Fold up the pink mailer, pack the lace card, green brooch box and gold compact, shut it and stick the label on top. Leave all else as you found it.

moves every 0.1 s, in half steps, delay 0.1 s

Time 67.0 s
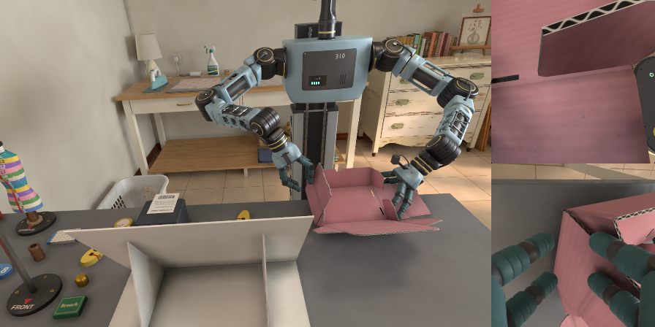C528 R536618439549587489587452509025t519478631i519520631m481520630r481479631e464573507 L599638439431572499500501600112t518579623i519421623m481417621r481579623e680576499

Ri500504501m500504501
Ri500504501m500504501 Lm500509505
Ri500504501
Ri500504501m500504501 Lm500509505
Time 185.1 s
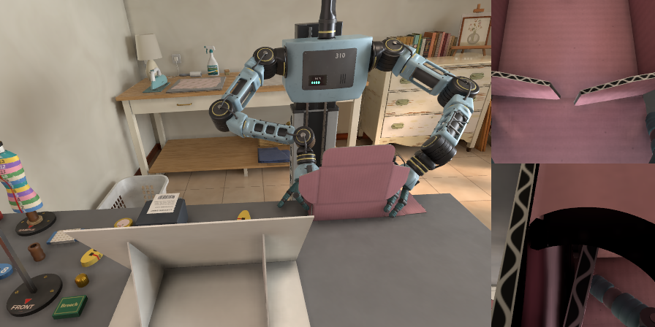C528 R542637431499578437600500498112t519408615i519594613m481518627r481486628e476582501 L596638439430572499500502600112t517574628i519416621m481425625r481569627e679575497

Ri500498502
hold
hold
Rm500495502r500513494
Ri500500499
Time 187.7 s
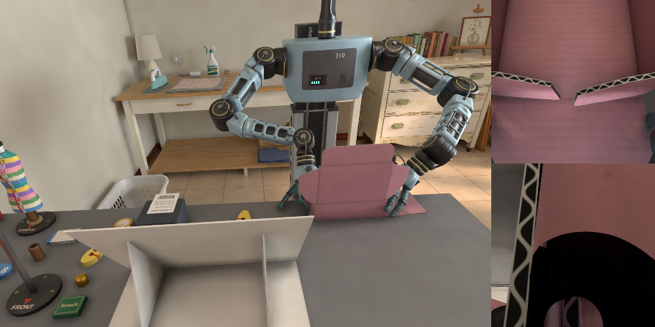C528 R541638431499576435600499497112t519408615i519590617m481511626r481490627e476582501 L597638439430572499500502600112t517573628i519416622m481425625r481568627e679575497

hold
R502518498488500502500
R501520496486500503500
R501522496
R501524496486500501500
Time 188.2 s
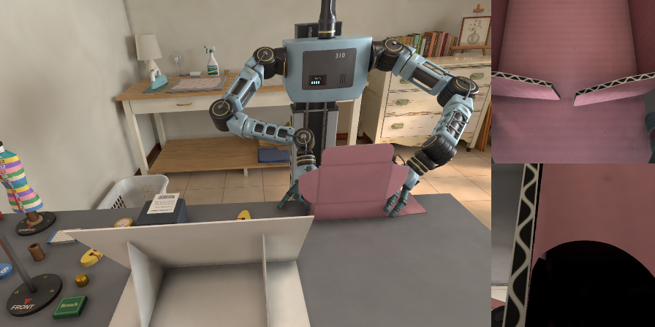C528 R541638430498575434600500497112t519408615i519590617m481511626r481489627e476582501 L597638439430572499500502600112t517572628i519416622m481425625r481568628e679575497

R501524496486500501500
hold
hold
hold
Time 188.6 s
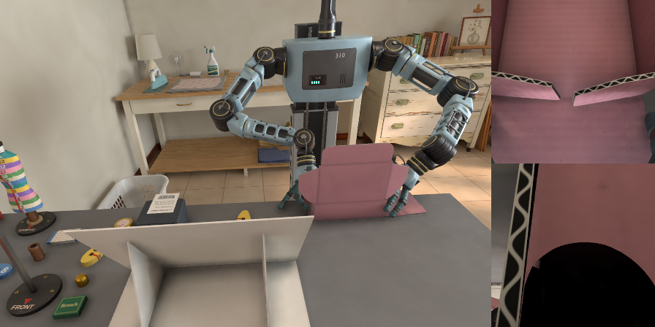C528 R542638430499575434600499497112t519408615i519590617m481510626r481489627e476583501 L597638439430572499500502600112t517572629i519416622m481425625r481568628e679575497

hold
R499522496m500502499r500498499
hold
Rm500502499r500498499
Rm500502499r500498499
Rm500503500r500497500
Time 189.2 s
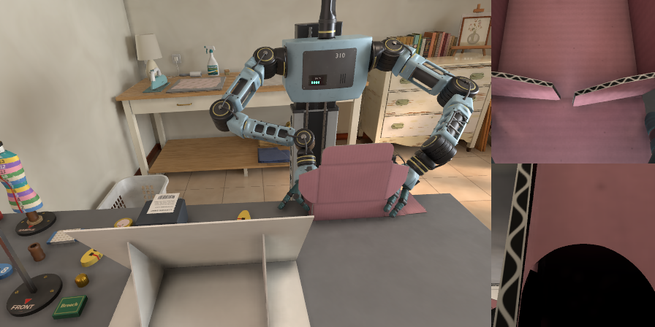C528 R542638430499575434600499498112t519408615i519590617m481512625r481486626e476583501 L597638439430572499500502600112t517572629i519416622m481425625r481568628e679575497

Rm500504500r500497500
Rm500506502r500498501
Rm500501501r500502501
Rm500498501
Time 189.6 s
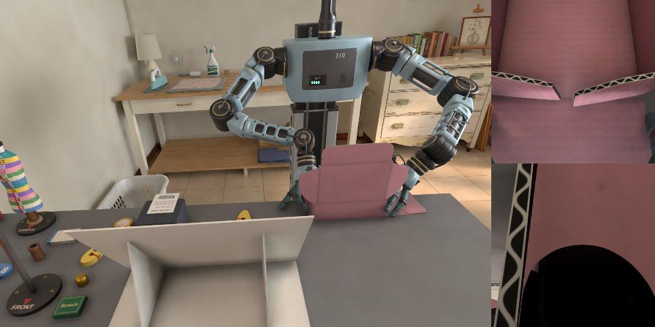C528 R542638430500575434600499498112t519408615i519590617m481516625r481483627e476583501 L597638439430572499500502600112t517572629i519416622m481425625r481568628e679575497

Rm500498501
Rm500498501r500502501
Rm500498501r500502501
Rr500502501
Rm500499501r500502501
R495516497488502502500m500500501r500502501
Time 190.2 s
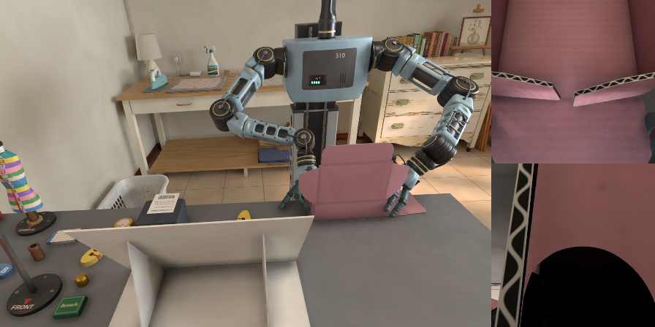C528 R542638430499575434600499498112t519408615i519590617m481513627r481486629e476583501 L597638439430572499500502600112t517572629i519416622m481425625r481568628e679575497

R496508499494502501500m500501501
R496500501500502502500m500502501
R496492501504502501500m500502501r500502501
R498490502504500501500r500501501
R500490502502500500500m500501501r500498501
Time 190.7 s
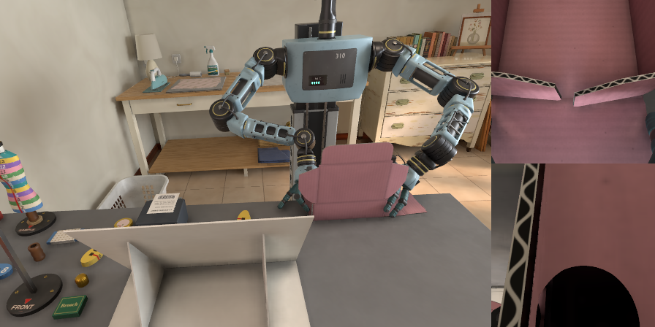C528 R542638431498577436600500497112t519408615i519590617m481515628r481487630e476582500 L597638439430572499500502600112t517572629i519417622m481425625r481569627e679575497

Rm500501501
Rm500501501
Rm500501501
Rm500501501r500499500
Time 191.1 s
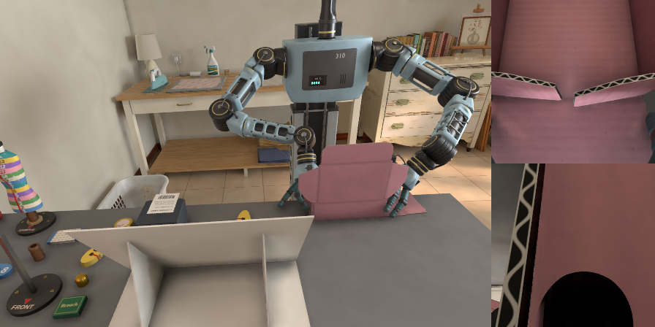C528 R542637431499578437600500497112t519408615i519590617m481516629r481485631e476582500 L597638439431572499500502600112t517572628i519417622m481425625r481569627e679575497

R498504500i500502498m500502501 Li500504503m500506503r500493503
R498514500m500502501 L500504500t500499500i500501501m500502501r500498501
R498524500m500501501 L502500500t500501499i500499499m500499499r500501500
R500522502 L515484495503498493500t500503498i500498499m500496498r500503500
L533466490504498487500t500505497m500494497r500505500
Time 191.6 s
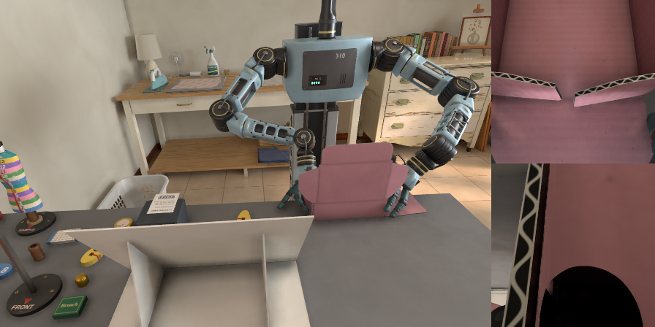C528 R541638431498578437600500497112t519408615i519590616m481518631r481485631e476582501 L597638439431572499500501600112t517573628i519416622m481424624r481570627e679575497

L555444490502498479500t501512491i500494495m500487493r500517490
L566434494501498475500t501509493i500493494m500492496r500513492
L553446498500500480500t501505496i500493494m500498499r500508494
L531468500i500496496m500503501
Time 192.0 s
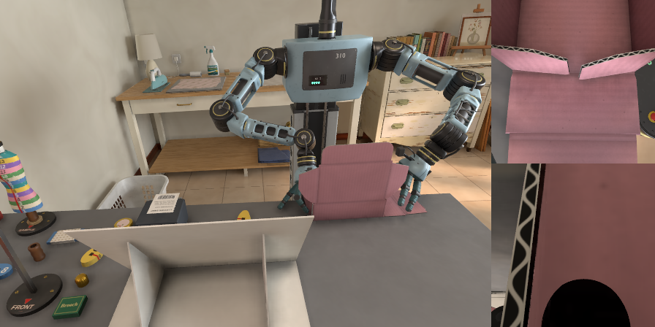C528 R542639431499579439600500497112t519408615i519590616m481518631r481485631e476582500 L605629438439579499499500600112t518583620i519410618m481414619r481583621e683569498

L512486500i500501500r500499500
Li500506503
Li500509505r500499501
hold
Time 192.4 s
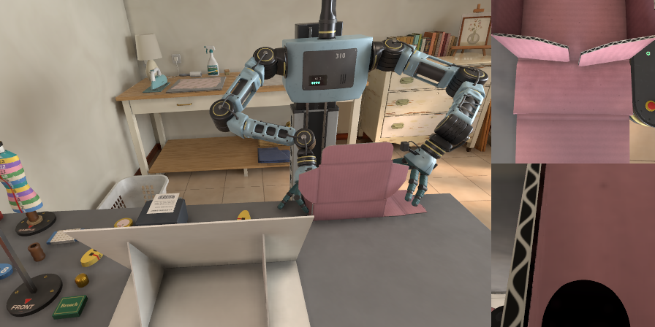C528 R542639431499579439600500497112t519408615i519590616m481518631r481485631e476582500 L608627438442581499499500600112t518583621i519413618m481418621r481583621e685566498

R498500500496500501500t500529515i500464515m500522500r500475500 L513492504499500494500t500488508i500508505m500512508r500488509
R498488500t500538516 L538480509497502484500i500512508r500488508
R498474500498500500500i500467513 L552474515492508477500t500490506i500512507m500512507r500491505
R498466502t500523505i500472508 L544474520485518476500t500486505i500513508m500513506r500485505
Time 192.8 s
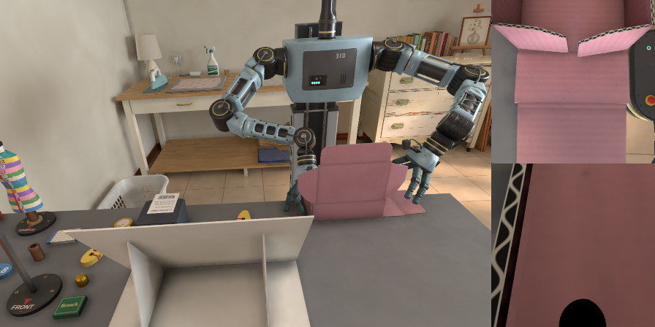C528 R542637431499579438600499497112t518432628i519573625m481534631r481466631e476582500 L611625438445584499500501600112t518573627i519422624m481426627r481574627e686565499

R498460500502500500500t500516502i500479504 L529480523478528478500t500487503i500513505m500512503r500486503
R500456502504500499500t500513500i500485501 L517482525472534481500i500511504r500490503
R499456506510500500500t500512500i500487500 L511484526470538483500t500487501i500511502m500514501r500487501e515480514
R501458508514498499500t500502500i500495501m500495500r500505500 L509486527469538485500t500487501i500514501m500513501r500486501e515480515
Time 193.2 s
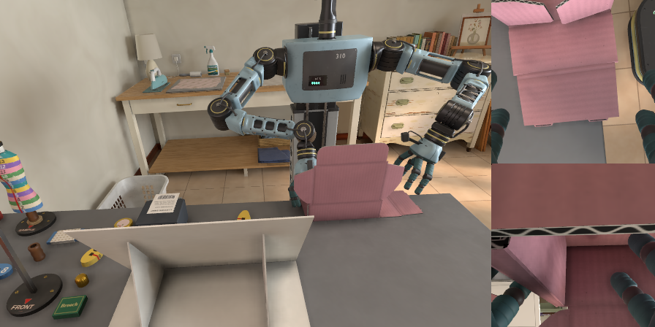C528 R542632431499580440600499497077t518454631i519548631m481540631r481460631e475580500 L616622442455589495515513598107t518560631i519436631m481439631r481561631e689562502

R500462510518498501500t500510500i500482500m500482498r500519498 L507486525469538485500t500488500i500513500m500513500
R500464510520498500500t500503500i500496500m500497500r500504500 L507488525469538487500t500489500i500512500m500512500r500488500
R500466512524498500500t500512499i500484498m500489499r500511499 L507486525469538487500t500489500i500511500m500511500r500489500
R502466512524498500500t500498500i500504500m500510501r500489501 L507488525469538485500t500489500i500512500m500512500r500489500
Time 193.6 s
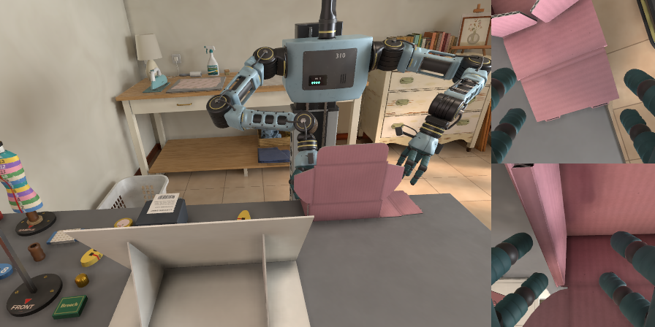C528 R542626433499585448600500498058t518462631i519536631m481531630r481470630e475577498 L618620445461591488536527589078t518545631i519450631m481453631r481547631e692559506

R504468511526496499500 L507488527469538485500t500489500i500512500m500512500r500489500
R506470509526496499500 L507492527469538485500t500488500i500511500m500512500r500489500
R510474510526498499500i500504500 L507496525468536484500t500488500i500512500m500512500r500488500
R514478510526498499500 L507502525470536481500t500489500i500512500m500512500r500488500
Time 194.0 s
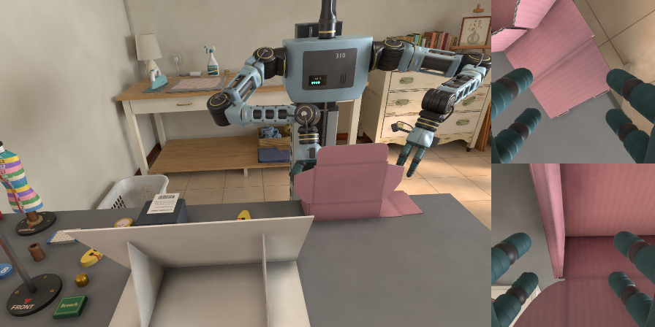C528 R542621434500592461600500500062t518460631i519539632m481538631r481461631e476574495 L619618449465591480556538573051t518531632i519463631m481467631r481534631e695557510

R520482508527498501500 L506508523470536481500t500494500i500512500m500510500r500489500
R524486508527498501500 L508514523470534479500t500496500i500507500m500506500r500494500
R530490507524500500500 L508520523470534479500i500506500m500504500r500495500
R536494506524500500500 L506524523469534477500t500497499i500503499m500503499r500497499
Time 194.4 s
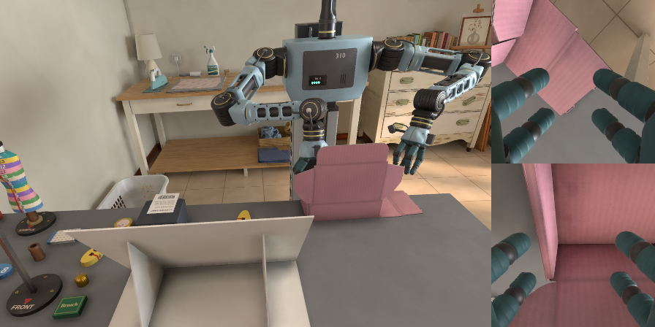C528 R546618436500597475600500501063t518460631i519540631m481539631r481460631e480573491 L621620452470591471573541554031t518522631i519475631m481477631r481524631e697556514

R540496505526500499500 L506528523469534475500t500499500i500503500m500501500r500498500
R542498504526500499500 L506530523469532475500
R543500504526500499500 L506532523469532475500t500501500i500502500
R543502504524500500500 L506530523467532476500
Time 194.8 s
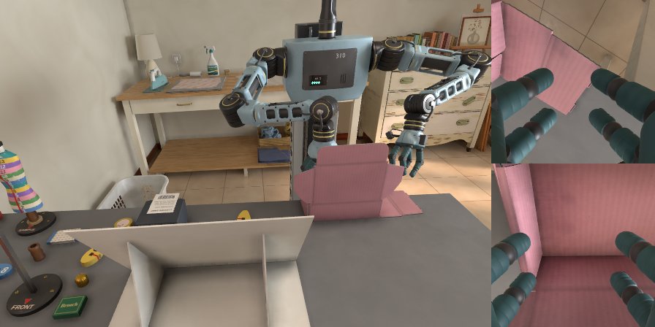C528 R553618437501600491600500501063t518460631i519540631m481539631r481460631e490573485 L622625456476588459588537529027t518521631i519478631m481478631r481521631e698557517

R535500504520500500500 L506526521474528480500
R523500504 L503516516483518487500
hold
R503500504502500500500
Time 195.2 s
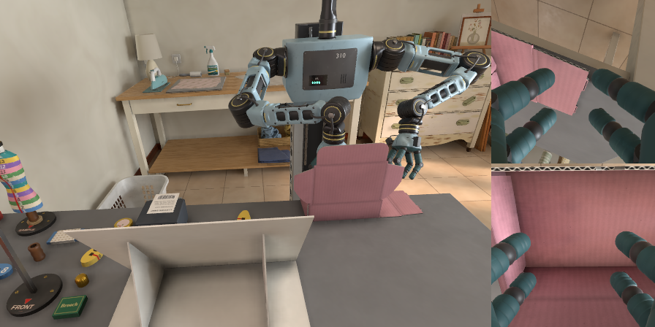C528 R557618437500600500600500501063t518460631i519540631m481539631r481460631e495572483 L623628458479585452594532515027t518522631i519478631m481478631r481521631e699558519

R498500502
hold
R500506500 L498500502498502500500
R504540497 L501510508491510494500
R507578497 L505524515479518486500
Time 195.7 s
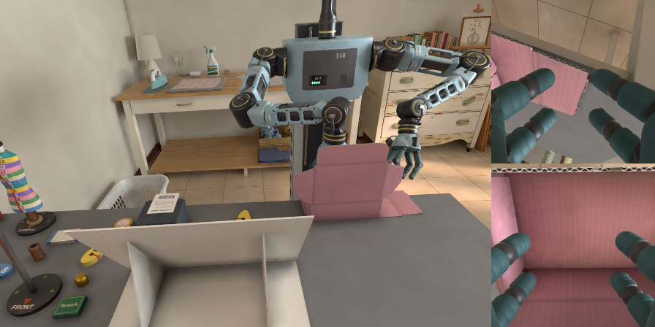C528 R558619437500600500600500500063t518460631i519540631m481539631r481460631e496572482 L623629458479585451594531513027t518522631i519478631m481478631r481521631e699558519

R509598496 L509542525472524479500
R507596497 L512558530467524476500
R504584497e516522507 L512572532463520476500
R502572498 L509584529461516479500
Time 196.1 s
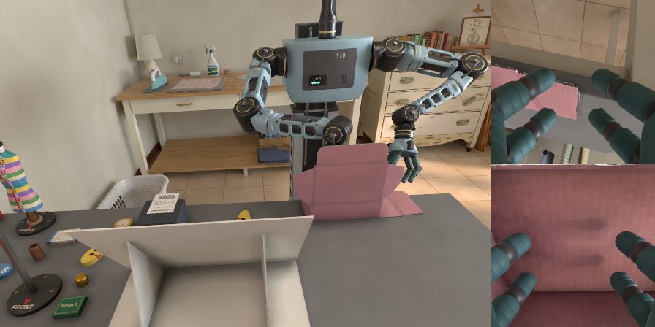C528 R559633436500600501600500500063t518460631i519540631m481539631r481460631e499577484 L625636461482579442598521498027t518522631i519479631m481478631r481521631e699561522

R500550498 L505592515461512485500
L501594504462508491500e471566485
L498572498473504497500
Rr500501500
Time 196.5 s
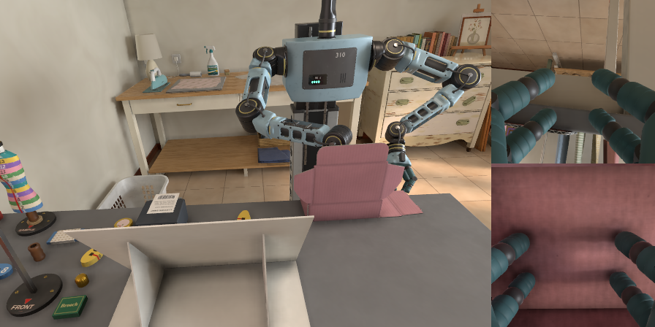C528 R560638436500600500600500501063t518459631i519539631m481539631r481459631e501578484 L626650463484567427599511488027t518522631i519479631m481478631r481521631e696569521

Ri500501500m500502500
hold
R496522501t501501500i500502500 L499502496
Rm500503501
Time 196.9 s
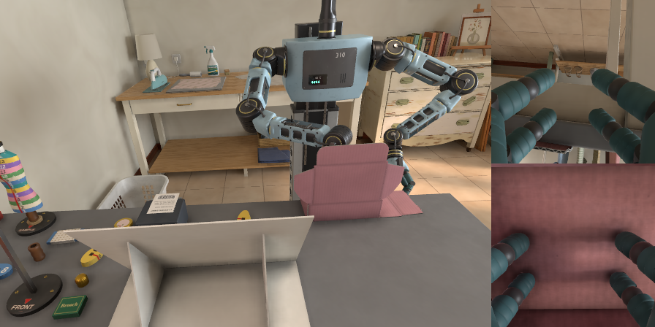C528 R560638436500600500600500501064t518459631i519539631m481539631r481459631e501578484 L626653463483563425599511488027t518522631i519479631m481478631r481521631e694573520

Ri500502501r500502501
R496514501t500502501 L492500491
R496502501 L480500479
R492494500 L475500464
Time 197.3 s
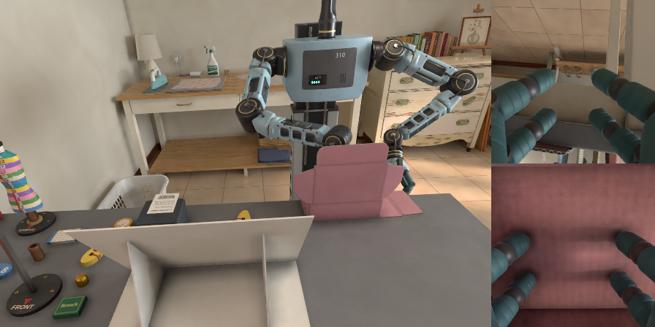C528 R559638436500600500600500501063t519460631i519540631m481539631r481460631e500579484 L626653463483564425599511488027t518522631i519479631m481478631r481521631e694573520

R481492495 L479500453
R475500495m500502500 L490480455501504504500
R479514498t500499500i500499500m500500499 L498442466504512511500
R488522500504500499500m500499500r500499500 L496412478510522521500
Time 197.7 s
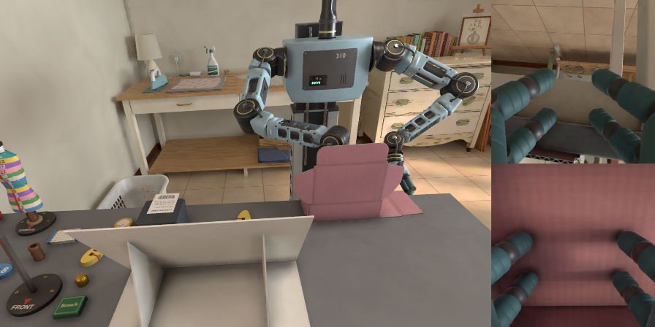C528 R557638435500600500600500501063t519462631i519541631m481542632r481462631e499578484 L623652455482564425598512487027t518522631i519479631m481478631r481521631e692575517

R492520501514500499500t500498500 L488402488516534530500
R494518499524500500500t500497500m500499500r500496500 L473406487523538536500
R493518497530500498500i500499500 L461416485530540541500
R493518497533500500500t500499500m500498500r500495501 L451428491534534542500r500501500
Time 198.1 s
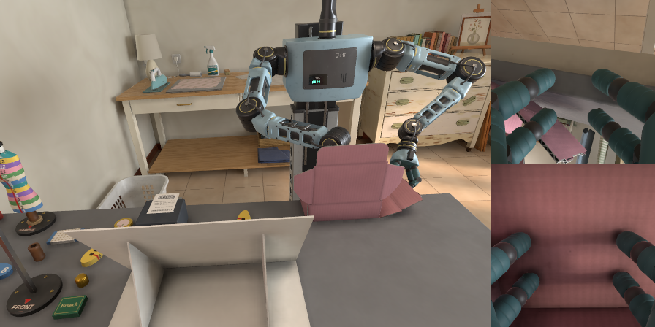C528 R557638435500600506600500501064t519460631i519541631m481542631r481463630e501578484 L621638454461567437592529473027t518522631i519479631m481478631r481521631e698563521

R494518499533500500500r500494501 L450438491536528540500
R494518499531500500500m500497501 L446446492537522534500e486424435
Rm500496501r500493502e535498493 L443450486543514524500e470416414
R493520503516500499500r500492502 L439452481551506513500e456428408
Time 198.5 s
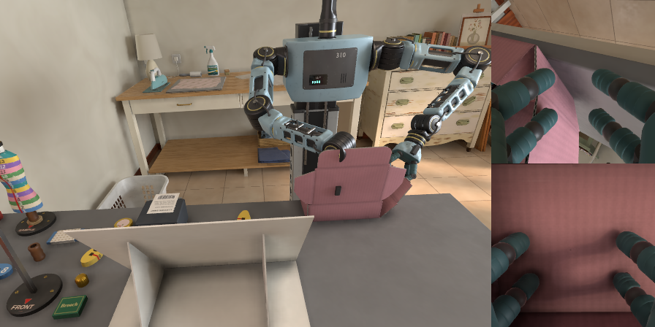C528 R557637434500598522600500501064t519459631i519540631m481542630r481463630e509576481 L611628454436567461577555468027t518522631i519479631m481479631r481521631e697551513

L436454463555500498500e448450408
Rm500496502r500491502 L434458443554496484500m500499500e433466401
L439460426545492471500e418470397
Rm500495502r500490502 L447464414536492465500
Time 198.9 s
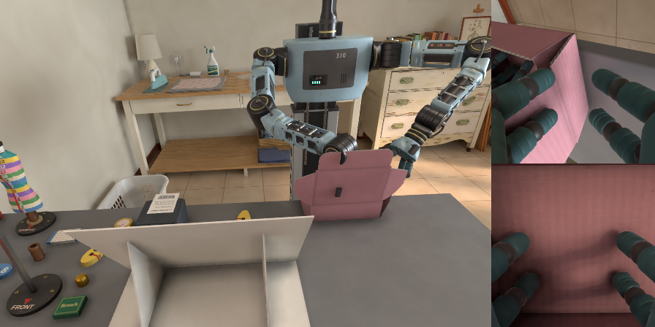C528 R557637434500597524600500501064t519459631i519540631m481541631r481463630e510575480 L603623448439576479579559484027t518522631i519479631m481479631r481521631e691544502

Rr500490502 L462472430523492471500
Rm500495501r500489502 Li500499500
hold
Rr500488502 L495498493
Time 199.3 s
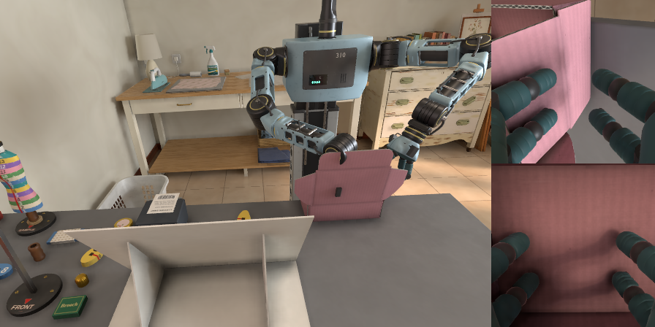C528 R557637434500597524600500501064t519459631i519540631m481541631r481463631e510575480 L598619438451586488587549494026t518522631i519480631m481479631r481521631e680540489

Rr500487501 L497500496500500498500i500498501
hold
hold
R489526508490500500500m500495500r500487500 L481502497499500496500i500498501
R490528510475500499500 L467502498500500492500
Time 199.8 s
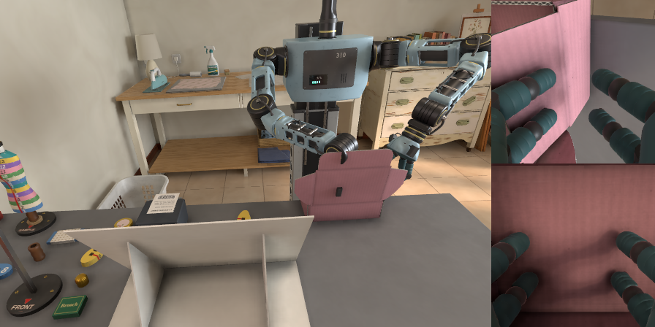C528 R557637434500597524600500501064t519459631i519540631m481540631r481462631e510575480 L598618438452587487588548494026t518522631i519479631m481479631r481521631e679540488

R488530512465500498500r500486500 L457506500499498486500i500498500
R488530512463500499500 L457512500501498484500i500497500
R490528510475500499500 L464520501501498482500
Rm500498501 L469526500501496482500i500494501
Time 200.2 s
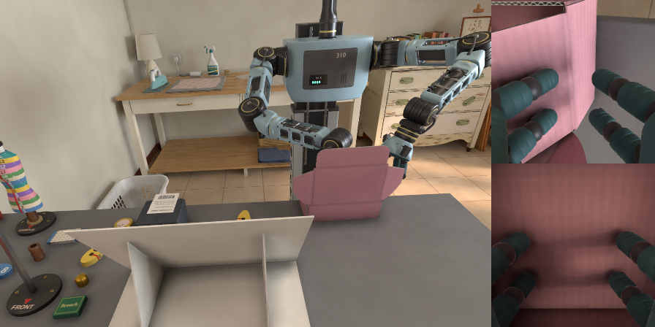C528 R557638434499600505600500501064t519459631i519540631m481537631r481459631e501578484 L594619438457589487590543494024t518522631i519482630m481479631r481521631e673538485

Rt500501500m500500501r500495500 L478530500498496480500i500493502e450486475
Rt500503500i500495500m500498500r500502500 L486534501498496480500i500493502e451488477
Rt500507500i500490500m500493500r500512500 L490536500500496478500i500493502e449492477
R495522505500500500500t500511500i500483499m500487499r500519500 L492538500500496476500i500494502e447496477
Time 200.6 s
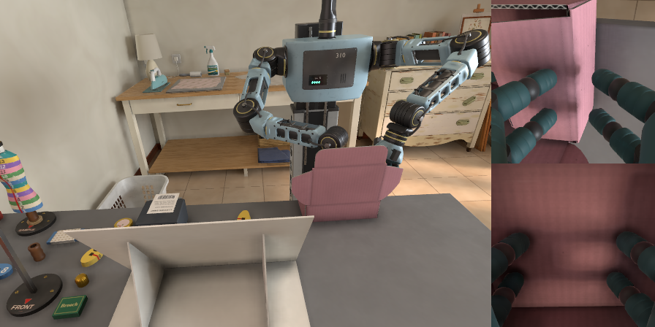C528 R556638435500600500600500501064t518460631i519540631m481536631r481449631e498579485 L590623438466593487594534496026t518522631i519480630m481479631r481521631e666536480

Rt500511499i500482498m500486498r500520499 L496540501499496474500e447506477
R497522505t500509500i500487499m500489499r500516500 L498542500498496470500e449514479
Rt500504500i500494500m500499500r500511500 L498548502499496464500i500501501e437518477
Rt500500501i500499501m500506501r500508500 L498550500499496462500i500503501
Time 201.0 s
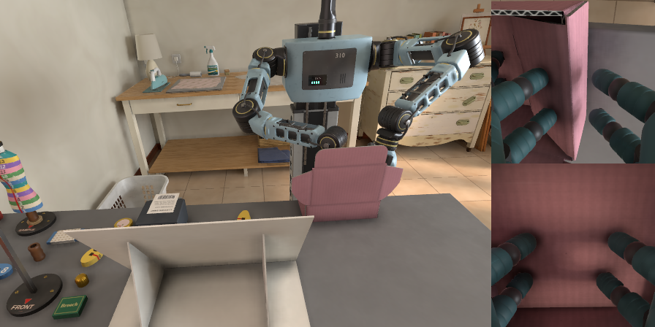C528 R555638435500600500600500501051t518466630i519533630m481526630r481458631e498579485 L589628438479597486598521498032t518522631i519473632m481478631r481521631e658536477

Rt500498501i500501501m500508501r500506500 L498540500500496469500i500505500m500502500
Rt500497501i500503501m500509501r500505500 Li500505500m500503500
Ri500504501m500509501r500503500 Li500506499m500504500
Rt500496501m500508501 Li500507499
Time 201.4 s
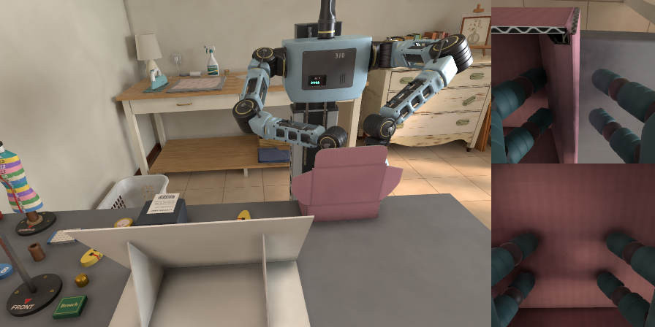C528 R555638435500600500600500501050t518466630i519533630m481529630r481459631e498579485 L589634438495599486600505500032t518522631i519473633m481476631r481521631e649539474

Ri500505501m500508501r500502500 Li500508498m500505499
Rt500495501 Li500508498
Ri500506501m500507501r500501501 L502506500t500495500i500504499m500502499r500495500
Rm500507501 L496508499500498498500
L494508499500498500500t500495500i500503499m500501500r500495500
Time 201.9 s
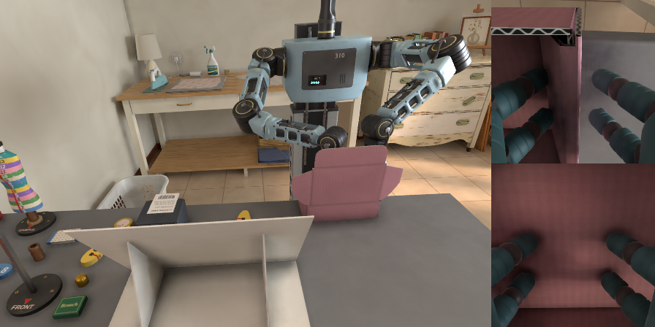C528 R556638435500600500600500501050t518466630i519533630m481532630r481459631e498579485 L588634438497599486600504500029t518520631i519475632m481477631r481520631e648539474

Rm500507501r500501500 L496506499500498502500t500495500r500495500
L500502498501500504500t500495500r500495500
L504500499501500506500t500495500i500501500m500500499r500495500
Lt500496498i500508498m500508498r500493497
